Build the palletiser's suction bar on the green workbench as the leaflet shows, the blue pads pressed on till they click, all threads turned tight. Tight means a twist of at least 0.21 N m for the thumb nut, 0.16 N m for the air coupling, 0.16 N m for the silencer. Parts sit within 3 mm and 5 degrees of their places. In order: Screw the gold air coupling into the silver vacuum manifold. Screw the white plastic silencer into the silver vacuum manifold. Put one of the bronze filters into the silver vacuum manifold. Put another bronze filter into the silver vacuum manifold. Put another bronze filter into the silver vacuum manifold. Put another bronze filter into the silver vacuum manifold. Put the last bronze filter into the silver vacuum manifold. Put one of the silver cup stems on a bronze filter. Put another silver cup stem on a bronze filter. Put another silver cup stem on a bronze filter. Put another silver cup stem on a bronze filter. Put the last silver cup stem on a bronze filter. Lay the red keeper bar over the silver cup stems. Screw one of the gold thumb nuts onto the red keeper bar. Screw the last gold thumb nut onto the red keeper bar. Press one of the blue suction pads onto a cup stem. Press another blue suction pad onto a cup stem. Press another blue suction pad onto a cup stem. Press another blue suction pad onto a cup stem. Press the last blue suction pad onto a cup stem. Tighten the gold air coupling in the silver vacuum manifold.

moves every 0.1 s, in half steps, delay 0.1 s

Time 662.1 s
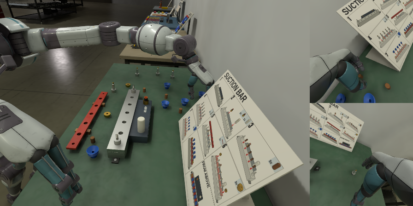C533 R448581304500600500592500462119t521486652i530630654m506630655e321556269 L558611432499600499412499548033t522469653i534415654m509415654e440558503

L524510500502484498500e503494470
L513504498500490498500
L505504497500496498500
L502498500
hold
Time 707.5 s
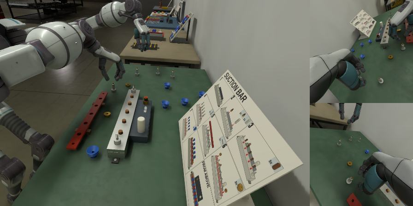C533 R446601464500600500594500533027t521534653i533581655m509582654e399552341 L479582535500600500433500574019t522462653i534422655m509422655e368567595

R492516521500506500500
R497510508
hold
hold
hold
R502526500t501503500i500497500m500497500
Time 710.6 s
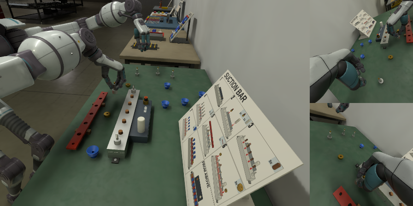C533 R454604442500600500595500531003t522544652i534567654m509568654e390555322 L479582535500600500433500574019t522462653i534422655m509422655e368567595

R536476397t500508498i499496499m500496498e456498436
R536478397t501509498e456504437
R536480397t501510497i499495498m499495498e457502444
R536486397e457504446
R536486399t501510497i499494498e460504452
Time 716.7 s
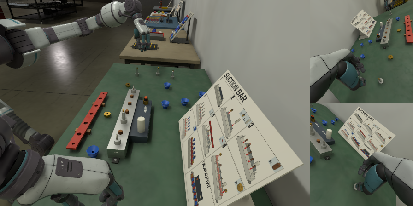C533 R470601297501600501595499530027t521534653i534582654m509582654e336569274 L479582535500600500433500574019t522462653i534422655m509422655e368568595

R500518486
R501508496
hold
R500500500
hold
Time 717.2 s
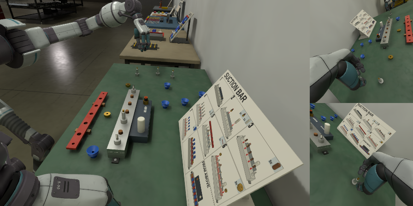C533 R470604294500600500595500530027t521534653i534582654m509582654e336570274 L479582535500600500433500574019t522462653i534422655m509422655e368568595

hold
hold
R506524503t500504500i500498500m500497500
R511548506t500505500i500496500m500495500e506514503
R509554506t500505500e504516503
R506540503t500504500i500496500m500495500e500510500
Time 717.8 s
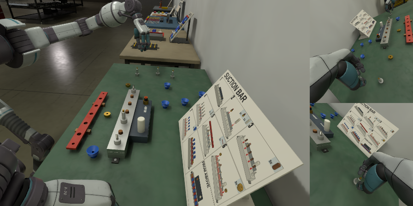C533 R472611295500600500595500530019t522538653i534578654m509578654e336572274 L479582535500600500433500574019t522462653i534422655m509422655e368567595

R502526502t500504500i500496500m500495500e498508500
R500514500i500496500m500495500e498506500
R500504500t500504500i500496500m500495500
Rt500504500i500496500m500495500
R500502500t500504500i500496500m500495500
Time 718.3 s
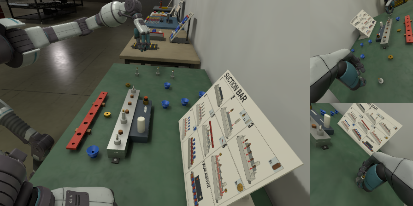C533 R472615295500600500595500530008t522544653i534573654m509571655e336573274 L479582535500600500433500574019t522462653i534422655m509422655e368567595

Rt500501500i500496500m500495500
Rt500499500i500498500m500501500
Rt500504499m500499499
Rt500510497i499498499m500497498
hold
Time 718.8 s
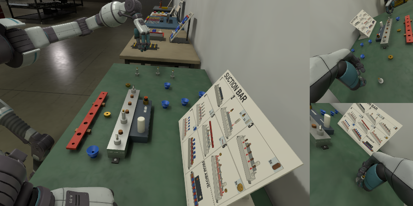C533 R472615295500600500595500530004t522545653i534571655m509568654e336573274 L479582535500600500433500574019t522462653i534422655m509422655e368567595

Ri499496499
Rt501507498
R500498502i499495498m499496498
R501488506
R501474516
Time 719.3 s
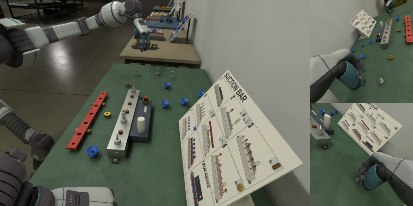C533 R472615296500600500595500530002t522546653i534571654m509567654e336573274 L479582535500600500433500574019t522462653i534422655m509422655e368567595

R500460536
R499450555
R499444575m500498500
R500440591e519468509
R501444600t501508498e522466512
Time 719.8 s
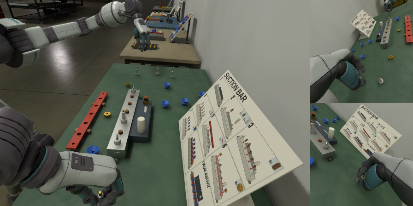C533 R472602312500600500595500530002t522546653i534571654m509567654e339568276 L479582535500600500433500574019t522462653i534422655m509422655e368567595

R500448604t501510497i499494498m500497498e528472515
R500454606t501511497e531476518
R500458606t501510497e533476520
R499462608i498493498m500497499e540474525
R499470609e542476528
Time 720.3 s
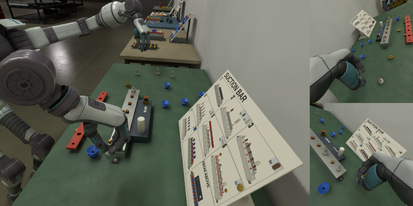C533 R472589340500600500595500530001t522547653i534571655m509566653e348560281 L479582535500600500433500574019t522462653i534422655m509422655e368567595

R498482613e545482530
R499494611e542482530
R500514602
R499530585
R498548557
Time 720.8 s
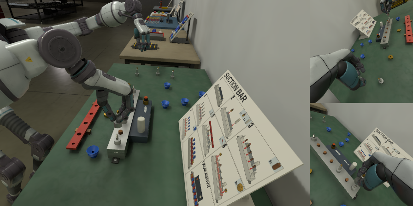C533 R472590367500600499596501530001t522547653i534571655m509565654e359558288 L479582535500600500433500574019t522462653i534422655m509422655e368567595

R498550532
R500540512
R499526504t501506498i499493498m500499500
R500514500m500500501
R500504500
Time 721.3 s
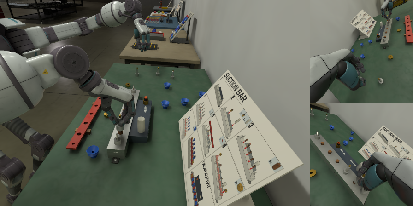C533 R472599372500600500595500530001t522547653i534571655m509566654e361562289 L479582535500600500433500574019t522462653i534422655m509422655e368567595

hold
hold
R496504499505500493500e484504487
R494510497508500487500
R495512495506500489500
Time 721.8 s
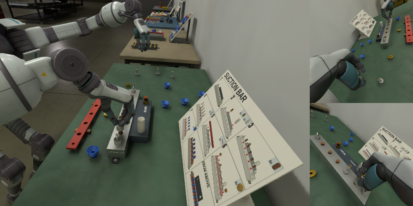C533 R472600372504600503595495530001t521547653i534571655m509566655e358563287 L479582535500600500433500574019t522462653i534422655m509422655e368567595

R498510500m500500499
R500512502
R502514500
R500512500
R500510500
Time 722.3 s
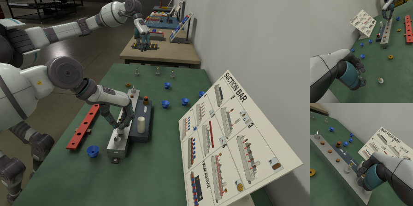C533 R472604372506600504595493530001t521547653i534571655m509566654e357566286 L479582535500600500433500574019t522462653i534422655m509422655e368567595

hold
R500502500
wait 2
R500498500t501503499i499497499
Rt500501500i500499500
R500496500t500499500i500501500m500501500
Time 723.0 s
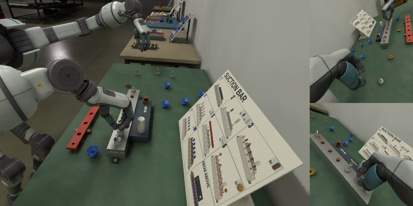C533 R472604371507600504595493530002t521546653i534571655m509566654e357566286 L479582535500600500433500574019t522462653i534422655m509422655e368567595

R500496500
Rt500499500i500501500m500502500
Rt500499500i500501500m500502500
Rt500495500i499505499m500507500
Rt500493500i499506499m500512500
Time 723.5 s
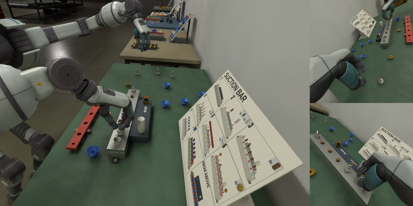C533 R472604371507600504595493530007t521544653i535574655m509569654e357566286 L479582535500600500433500574019t522462653i534422655m509422655e368567595

Rm500509500
Rt500497500i500501500m500505501
R500498500m500500501 L500502500t500501500i500499500m500499500
R500486500 L496512497t500504500i500496500m500496500
R500472500498500502500 L493524493500502500500
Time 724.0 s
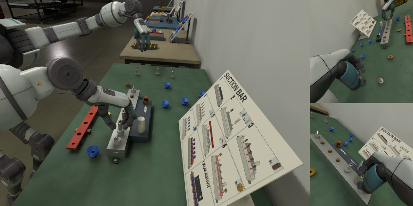C533 R472603371507600504595493530018t521539653i534577654m509577654e357566286 L479583535500600500433500574021t522463653i534421655m509421655e368568595

R500452498e507472507 L486540489500504500500
R501438492500500502500e501464504 L482554487500506500500
R500438464499500504500 L478566484498506500500
R500450429 L479568482498506500500m500500499
R500462409500500502500 L481560482500506500500
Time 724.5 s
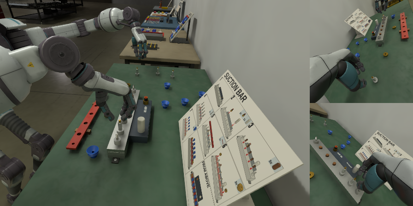C533 R472589364504600502595495530018t521539653i534577654m509577654e355559285 L474598531500600500437500577027t522465653i534418655m509418655e362570597

R499470400500500502500e463490477 L484548485500506500500
R499478400497500504500 L492532490
R499480402 L496520497500504502500
R498486406497500504500 L498510500
R499488414e478494488
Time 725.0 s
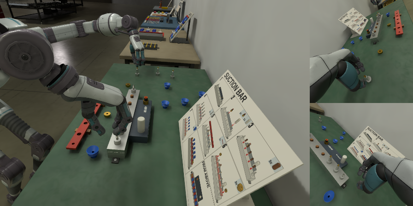C533 R471582338502600501595498530018t521539653i534577654m509577654e346559280 L472606529499600500440499580027t522466653i534418655m509418654e360571598

R500490429 Le498506500
R499490445498502502500
R498498463497500504500 L500502502
R502494478
R500500488
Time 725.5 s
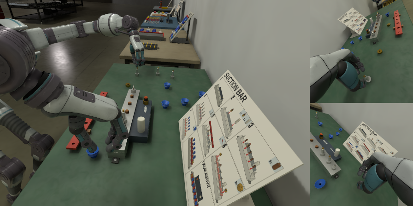C533 R471580325500600500595499531018t521539653i534577654m509577654e343559278 L472606529499600500440499580027t522466653i534418655m509418654e360571598

hold
hold
hold
L501526494t500499500i500503499m500501500
L502548490t500495500i500506499m500504500
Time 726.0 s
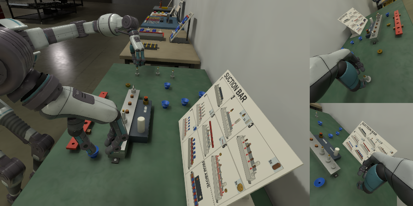C533 R470580324500600500595500530018t521539653i534577654m509577654e343559278 L472607528499600500440499580026t522465653i534419655m509418654e360572598

L501552494i500506500
L500540498t500496500m500504500
L500526498498500498500t500496500i500504500m500504500
L500514500t500496500i500505500m500504500
L500506500t499496500i500505500m500504500
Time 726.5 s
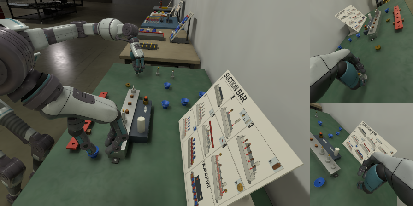C533 R470580324500600500595500530018t521539653i534577654m509577654e343559278 L473617527500600500440500580013t522459653i534427655m509425654e359572598

Lt499496500i500505500m500504500
L500502500t500496500i500506500m500504500
L500502500t500496500i500506500m500504500
Lt500501500m500505500
Lt500497499i499501499m500501499
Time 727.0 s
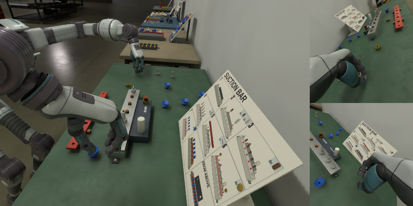C533 R470580324500600500595500530018t521539653i534577654m509577654e343559278 L472617527500600500440500580004t521456654i535434655m509429655e359572598

Lt501492497i498502498m500502498
Lt501489497
Lt501491498i499503499
Lt501493498i499504499m500503499
L500498500t501493498m500504499
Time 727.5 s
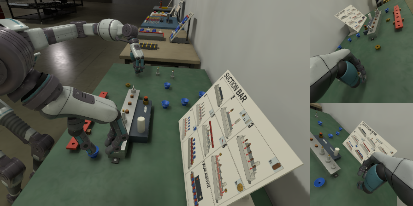C533 R470580324500600500595500530018t521539653i534577654m509577654e343559278 L472617527500600500440500580002t521453653i534432655m509429654e359572598

L499488496i499505498
L500472490
L501458472t501492498
L500450451
R500500500 L500448429m499504498
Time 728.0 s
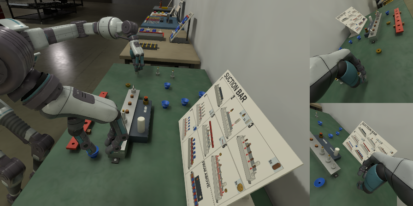C533 R470580324500600500595500530018t521539653i534577654m509577654e343559278 L472610522500600500440500580002t521454653i534433654m509429654e362571597

L501450411t501491497
L501456401
Re500500498 L500462398i499505499m500505498e557474474
L500468396t501490497m500506498e558472470
L500470394i499506498e559470466
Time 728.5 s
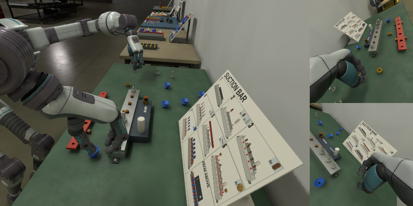C533 R471580324500600500595500530018t521539653i534577654m509577654e343559278 L473598496500600500440500580001t521453653i534433655m509429654e377565591

L500478394e559472464
Re500494500 L500478394m500506497
L501480392
L501482392
L501484392
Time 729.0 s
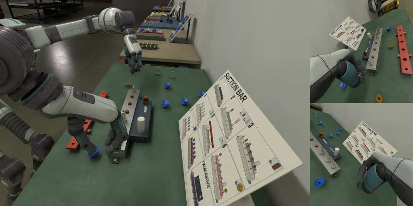C533 R470580324500600500595500530018t521539653i534577654m509577654e343558278 L473593468500600500440500580000t521453653i534435654m509429654e394558579

L499488392t500492497i499502499e563466442
L501492392t500493498m500505498e561468440
L501494392e560470435
L501498392t500492498e559472431
L499500390t500490497i499503499m500506497
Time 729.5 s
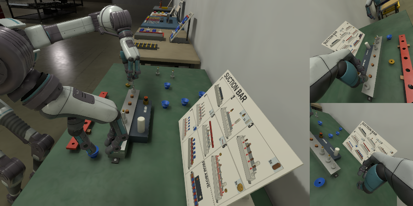C533 R471580324500600500595500530018t521539653i534577654m509577654e343558278 L473591439499600500440499580001t521453653i534435654m509429654e411550562

L499506390
L500510394i499504499e552482422
L501518403e546484425
L499526413m499507497e538490436
L499534435
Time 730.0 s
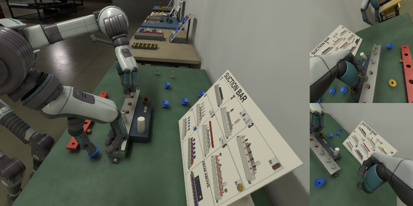C533 R470581324500600500595500530018t521539653i534577654m509577654e343558278 L473595412499600501440499580001t521453653i534435654m509429654e424545542

L499534457
L501532480
L501522492t500492497i499502499m500506497
L500510498t500494498m500505498
hold
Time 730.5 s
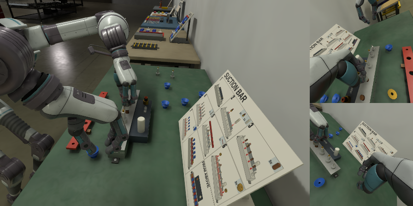C533 R471580324500600500595500530018t521539653i534577654m509577654e343558278 L473601405499600500440500580001t521453653i534434654m509429654e427547537

hold
L500506502495500495500
L499512504489500492500
L499514506
L499510504
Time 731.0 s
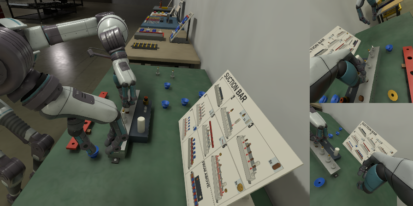C533 R470580324500600500595500530018t521539653i534577654m509577654e343558278 L473603406503600495440505580001t521453653i534434654m509429654e426550540

L500510498
L500512498
L500512500
L500510502
L500506500
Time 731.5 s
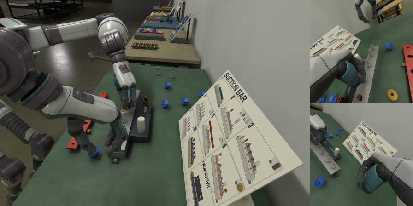C533 R471580324500600500595500530018t521539653i534577654m509577654e343558278 L473606406503600495440506580001t521453653i534434654m509429654e426551540

hold
hold
hold
Lt500495499i500501500m500504498
L500498500t500498500m500501500
L500496500t500501500i500499500m500499500
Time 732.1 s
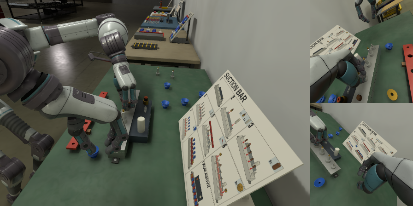C533 R470580324500600500595500530018t521539653i534577654m509577654e343558278 L473606406503600495440506580001t521453653i534434655m509429654e426551540

hold
Li500499500m500499500
Lt500501500i500499500m500499500
Lt500503500i500496500m500497500
Lt500507500i501489500m500493500
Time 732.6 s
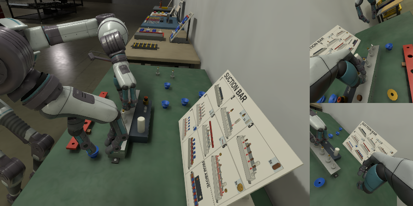C533 R470580324500600500595500530018t521539653i534577654m509577654e343558278 L473606406503600495440506580005t521455653i534433655m508427655e426551540

Lt500507500i499488500
Lt500504500i499493500m500497500
L498496500i499499500
Re502500500 L498484500t500503500i500498500m500498500e498486500
L500468500500498500500t500504500i500496500m501497500
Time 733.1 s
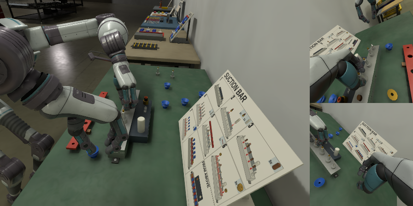C533 R471580324500600500595500530018t521539653i534577654m509577654e343558278 L473605406503600495440506580019t521462653i533422654m509421655e426550540

L502446502
L503428507502496500500i500498500
L515420531e486468512
L528424558502496500500e476476530
L540444582e469494549
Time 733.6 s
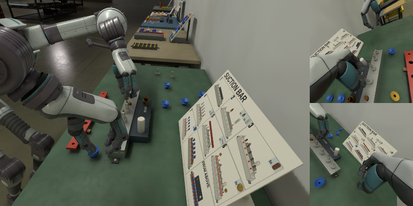C533 R470580324500600500595500530018t521539653i534577654m509577654e343558278 L475589410503600496438505578026t521465653i533418654m509418655e423544543

L546466595500496502500e468508553
L551480600500496502500e469512551
L551492602502496502500e469516549
L551500602e469520547
L551504602502496500500e470518543
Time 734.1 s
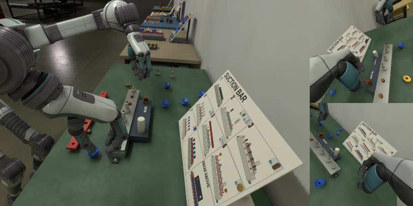C533 R470580324500600500595500530018t521539653i534577654m509577654e343558278 L487582436502600496435504576027t521465653i533418654m509418655e415547557

L551508602502496500500e473518538
L551512602502496500500e473520536
L549516602e476516530
L549518602502496500500
L549518600502496500500
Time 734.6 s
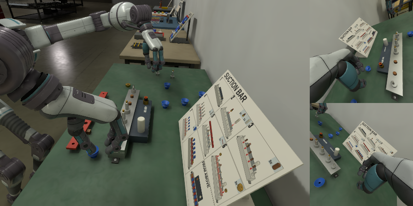C533 R471580324500600500595500530018t521539653i534577654m509577654e343558278 L501584463502600497433503575027t521465653i533418654m509418655e407552566

L549520600502496502500
L551522600e487510514
L552524598502496500500
L550526598
L548528598502496500500
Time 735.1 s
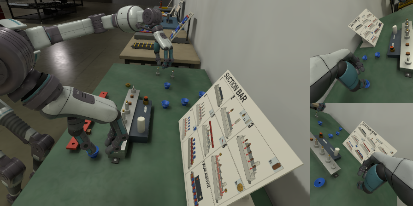C533 R471581324500600500595500530018t521539653i534577654m509577654e343559278 L514590490501600498431502572027t521465653i533418654m509418655e404557570

L548532600502496500500e495510505
L548534596502496500500e500504500
L545534589
L539538580502496500500
L531534564
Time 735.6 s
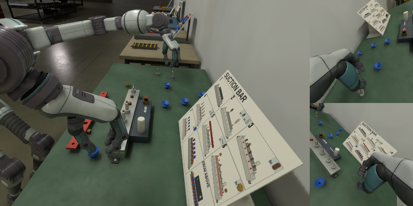C533 R470580324500600500595500530018t521539653i534577654m509577654e343558278 L526599515500600499429501570027t521465653i533418654m509418655e405560570

L524530549502496500500
L515524529
L507518516502498498500
L503510505502498498500
hold
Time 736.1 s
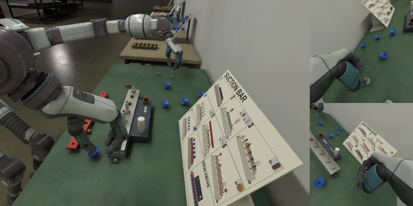C533 R471580324500600500595500530018t521539653i534577654m509577654e343558278 L531606524500600500427500568027t521465653i533418654m509418655e406562569

L500500500
hold
hold
hold
L502524500t501497500i500503500m500504500
L506548501t501495500i500505500m500506500e500508500
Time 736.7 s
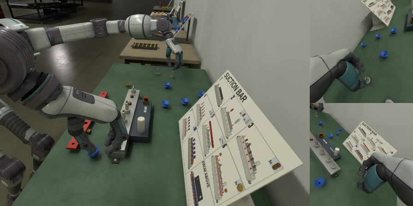C533 R470580324500600500595500530018t521539653i534577654m509577654e343558278 L531607525500600500427500568026t521465653i533419654m509419655e406563569

L506552501
L504538501t500496500i500505500m500506500
L500524500t500497500i500505500m500506500
L498514502t500497500i500505500m500506500
L500506500t500497500i500505500m500506500
